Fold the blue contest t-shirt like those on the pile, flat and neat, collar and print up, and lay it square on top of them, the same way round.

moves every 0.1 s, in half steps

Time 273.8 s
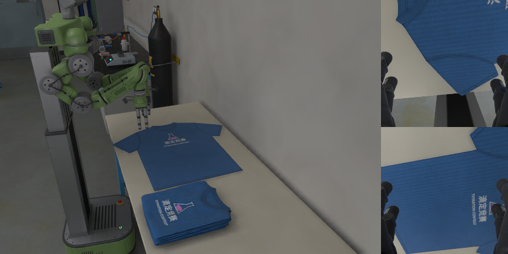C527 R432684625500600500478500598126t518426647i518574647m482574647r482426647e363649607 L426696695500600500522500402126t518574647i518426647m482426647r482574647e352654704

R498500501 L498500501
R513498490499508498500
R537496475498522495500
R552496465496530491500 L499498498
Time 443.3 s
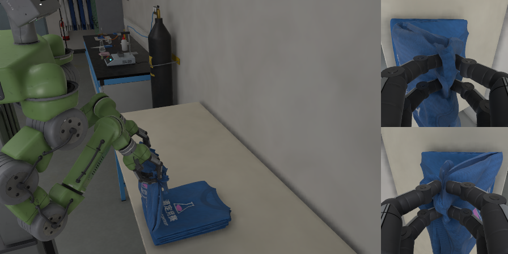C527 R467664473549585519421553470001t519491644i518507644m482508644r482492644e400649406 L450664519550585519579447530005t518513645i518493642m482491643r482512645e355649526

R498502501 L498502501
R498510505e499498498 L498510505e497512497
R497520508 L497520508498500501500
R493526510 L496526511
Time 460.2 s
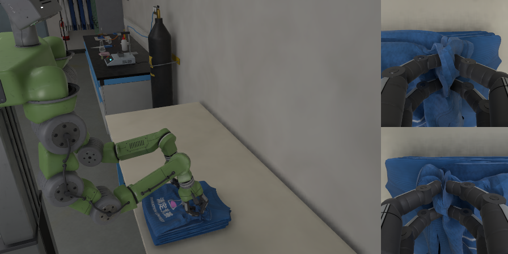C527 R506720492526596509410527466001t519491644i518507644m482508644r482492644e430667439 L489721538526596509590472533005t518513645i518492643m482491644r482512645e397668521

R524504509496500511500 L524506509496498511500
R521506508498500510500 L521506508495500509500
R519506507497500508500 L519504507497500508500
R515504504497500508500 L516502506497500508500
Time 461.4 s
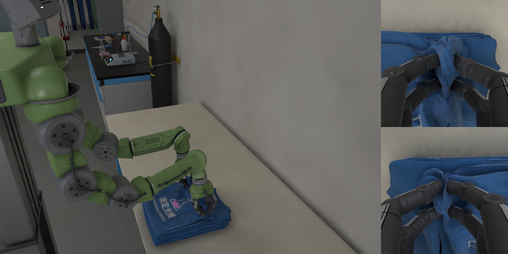C527 R513722495515599505407516466001t519491644i518508644m482509644r482492644e441662446 L496722540515599505593484534005t518513645i518492644m482491644r482511645e411664524

R489498496499500503500 L489496496
R484496494497500503500 L484496494500500504500
R481496493498500505500 L479498492498500505500
R479496492 L479496492498500505500
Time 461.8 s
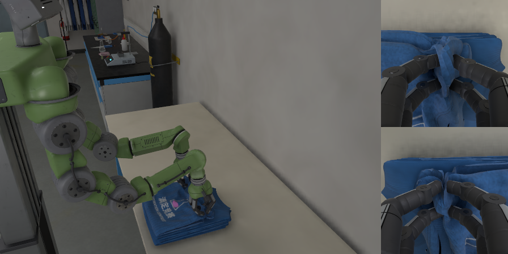C527 R511722494512599504407513466001t519491644i518508644m482509644r482492644e440663446 L494722539512599504593487534005t518513645i518492644m482491644r482511645e410664524

R479498492498500505500 L479498492498498505500
R479500492 L481500491498498505500
R483502492498500505500 L481502493498500505500
R486502493498500505500 L484502494498500505500t501473485
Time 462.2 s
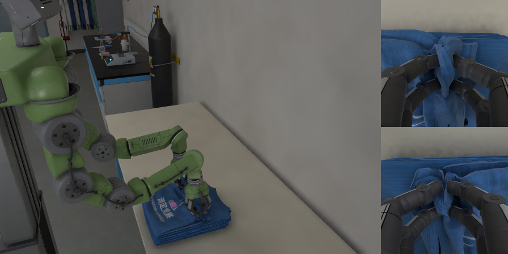C527 R507722492509600503407509466001t519491644i518508644m482509644r482492644e438663445 L490722538509600503593491535005t518513645i518492644m482491644r482511645e408665524

R489502496497500503500 L488502497498500505500
R492502497499500503500 L492502497
R495500498
hold
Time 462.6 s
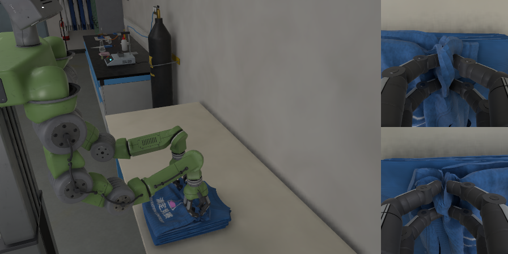C527 R505722492507600503406508466001t519491644i518508644m482509644r482492644e438663444 L488722538507600502593493535005t518512645i518492644m482491645r482511645e408665524

L497500499
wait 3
Rt500524486i500466477m500465477r500534478 Lt500475486i500533478m500535477r500464476
Rt500514493i500479488m500477488r500521489 Lt500484493i500521489m500522488r500476488
Rt499500500i500499499m500497499r500502500 Lt500498499i500502499m500503498r500495498
Rt500492502i500509502m500508502r500491502 Lt501504502i500492503m500492502r500506502
Rt500491502i500511502m500509502r500490502 Lt501505502i500491503m500492502r500507502
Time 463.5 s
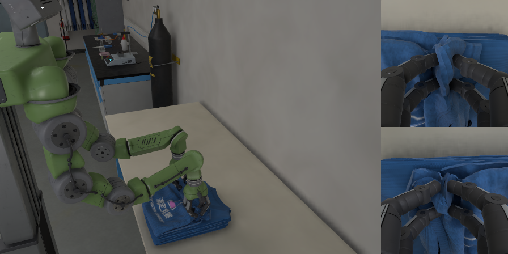C527 R505722491507600503406507466009t519487646i518512645m482512646r482488645e438663444 L488722537507600502593493535013t518516646i518486646m482486646r482515646e408665524

Rt500492502i500511502m500509501r500490502 Li500492502m500492502r500506501
Rt500497501i500505502m500504501r500493502 Li500495501m500496501r500504501
Rt500501500i500500501m500501500r500495501 Lt500501500i500499500m500499500r500502500
Rt500499500i500501500m500502500r500494501 Lt500503500i500499500m500498500r500504500
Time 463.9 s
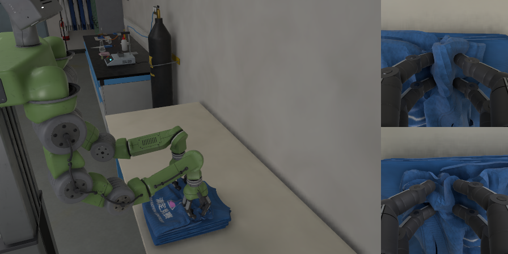C527 R505722491507600503406507466021t519482647i518518647m482518647r482480647e438663444 L488722537507600502593493535022t519519647i518481647m482482647r482520647e408664524

R500498500498500501500 L500498500r500502500
R503498501t500496500i500504500m500504500r500495500 L500498500501500502500t500505500i500497500m500496500r500502500
R503498501i500503500 L503498501499500503500t500504499i500497499
R500498500501500502500t500497500i500504500m500504500r500499499 L503498501t500505499i500496500m500496500r500502500
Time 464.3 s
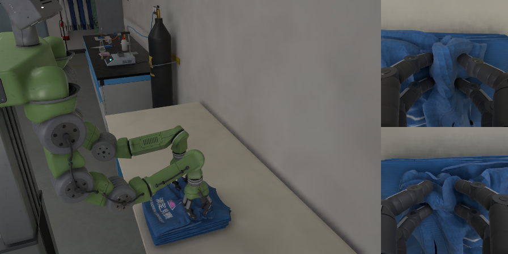C527 R506722492506600502406506465027t519478647i518521647m482521647r482475647e439662445 L489722538505600502594494535029t519524647i518479647m482479647r482522647e409664524

R500498500t500497500i500504500m500504500 L503498501i500496500m500496500r500503500
R503496501t500496500i500504500m500504500r500499500 Li500495500m500495500r500504500
R503496501498500501500t500496500i500504500m500504500r500497500 L500496500501500502500t500502501r500504500
R502496499499500503500t500497500m500504500 L501496502t500503501i500495500m500495500r500505500
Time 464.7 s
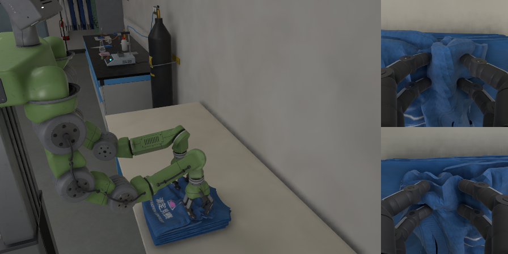C527 R507721492505600501406505465036t519474647i518526647m482526647r482474647e440662446 L489722538505600502594495535037t519527647i518474647m482474647r482526647e410664524

R500498500t500496500i500504500m500505500r500496500 L503498501498500501500t500503500i500496500m500496500
R500498500 L502498499t500503500i500496500m500496500r500504500
R503498501t500495500i500505500m500505500r500495500 L502498499t500504500i500496500m500495500r500504500
R503494501498500501500t500497500i500503500m500503500r500497500 L500494500501500502500i500496500
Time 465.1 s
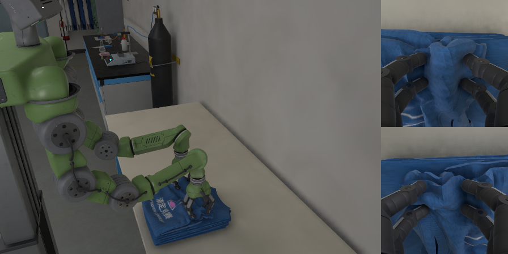C527 R507721492504600501406504465045t519469647i518530647m482530647r482470647e441661446 L490722538504600501594496535046t519531647i518470647m482469647r482531647e411663524

R500488500t500495500i500505500m500505500r500495500 L500488500t500504500i500496500m500495500r500504500
R497480499501500502500t500497500m500503500 L500480500i500496500
R497472499499500503500t500496500i500505500m500505500r500495500 L497472499499500503500t500504500i500496500m500496500r500504500
R499462498497500503500m500503500 L497462499497500503500i500496500m500497500r500504500
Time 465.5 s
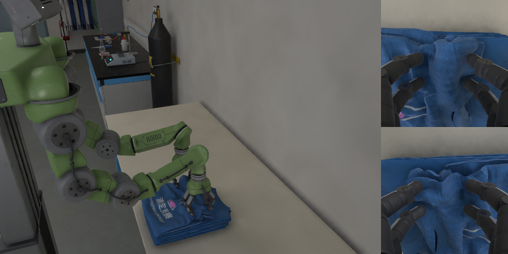C527 R507716492502600500406502465054t519465647i518535647m482535647r482465647e442660447 L490717538502600501594498535054t519535647i518465647m482465647r482535647e413662525

R497454499498500505500t500496500i500504500m500504500r500496500 L498452501497500503500t500504500i500496500m500496500r500504500
R497448499i500503500m500503500r500497500 L497448499500500504500m500496500r500504500
R495444498t500495500i500505500m500505500r500495500 L495444498t500504500i500495500m500495500r500505500
R492444497 L494444496
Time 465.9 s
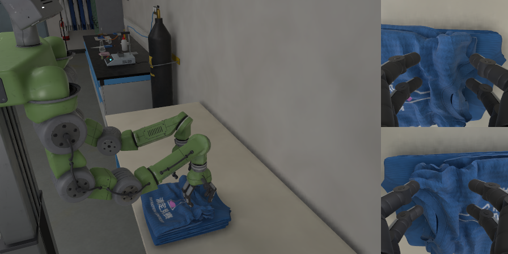C527 R507705492501600500406500465063t519461647i518539647m482539647r482461647e444656448 L490705538500600500594500535063t519539647i518461647m482461647r482539647e415658525

R492442497t500495500i500505500m500505500r500495500 L492444497t500505500i500495500m500495500r500505500
R495444498 L495444498
R495454498t500496500i500505500m500505500r500495500 L495452498498500501500t500505500i500495500m500495500r500505500
R496466500 L495466498
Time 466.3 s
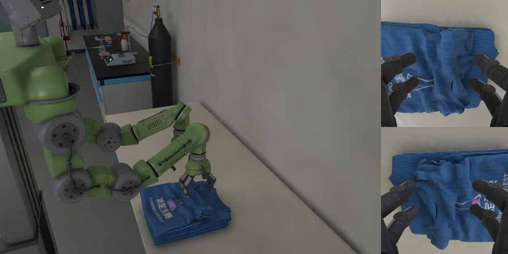C527 R506695492501600500406501465071t519457647i518543647m482543647r482457647e444652448 L489695538500600500594500535071t519544647i518457647m482457647r482543647e415653525

R497482499 L497482499m500498500
L497494499i500499500
hold
hold
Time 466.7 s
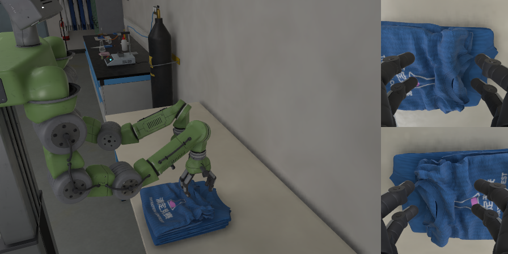C527 R506693492500600500406500465075t519455647i518546647m482545647r482455647e445651449 L489693538500600500594500535075t519546647i518454647m482455647r482546647e415652525

B502499500
B510500500
B522501499
B532501499
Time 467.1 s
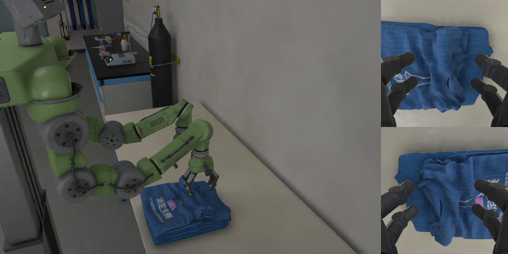C527 R510692493501600500406501466075t519455647i518546647m482545647r482455647e449650450 L493692539501600500594499535075t519546647i518454647m482455647r482546647e420652527

B539501499
B542501499
B540501498
B533501498
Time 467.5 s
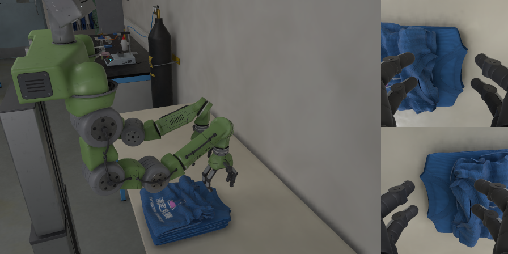C527 R530694500500600499406499466075t519455647i518546647m482545647r482455647e465650457 L513694547499600499594501535075t519546647i518454647m482455647r482546647e437652533

B522501499
B509500500
hold
R489494496
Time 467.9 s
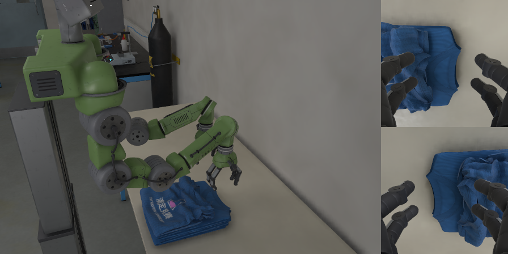C527 R531693501500600500406500466075t519455647i518546647m482545647r482455647e470651458 L514693547500600500594500534075t519546647i518454647m482455647r482546647e441652535

hold
hold
hold
hold
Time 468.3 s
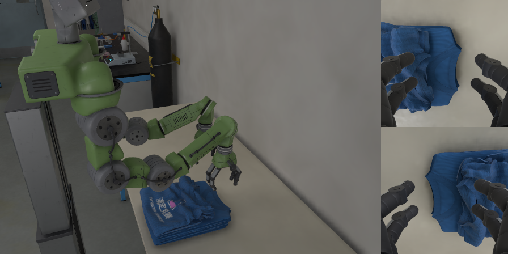C527 R532693501500600500406500466075t519455647i518546647m482545647r482455647e470650459 L515693547500600500594500534075t519546647i518454647m482455647r482546647e442652535

hold
hold
hold
R482506495500506504500t500497500i500502500m500502500r500498500 L481506493498500505500t500502500i500497500m500497500r500503500
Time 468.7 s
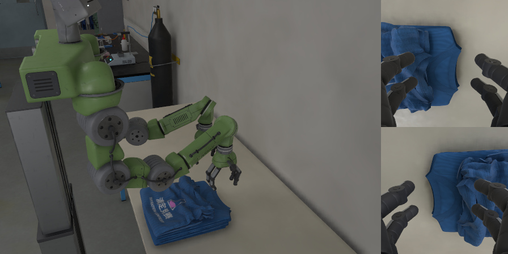C527 R531693501500600500406500466075t519455647i518546647m482545647r482455647e470651458 L514693547500600499594501534075t519546647i518454647m482455647r482546647e441652535

R471516493498510510500i500503500m500503500r500497500 L472516491496500511500t500503500
R466520493497512512500t500492500i500508500m500508500r500492500 L467518491496500511500t500508500i500492500m500491500r500508500
R466518493497512512500t500498500i500503500m500503500r500497500e497504499 L466518489496500511500t500503500i500497500m500497500r500502500e483492497
R465518491497512512500t500494500i500506500m500507500r500494500 L464518488496500511500t500506500i500493500m500493500r500506500
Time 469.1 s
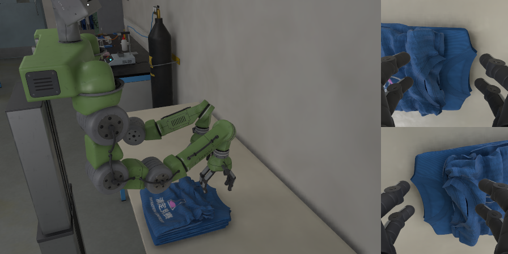C527 R524697500491600498404491475086t519449647i518551647m482551647r482449647e468652457 L507697545491600496593510534087t519552647i518449647m482449647r482551647e438652535

R465518491499510512500t500498500i500502500m500502500r500498500 L462518489496500511500t500501500i500498500m500498500r500502500
R463520490499510512500t500493500i500507500m500507500r500493500 L462518489497500512500t500507500i500493500m500493500r500507500
R464516492497512512500t500499500i500501500m500501500r500498500 L465518490497500512500t500501500i500499500m500499500r500502500
R465518491497512512500t500494500i500506500m500506500r500494500 L466518489494500511500t500506500i500494500m500494500r500506500
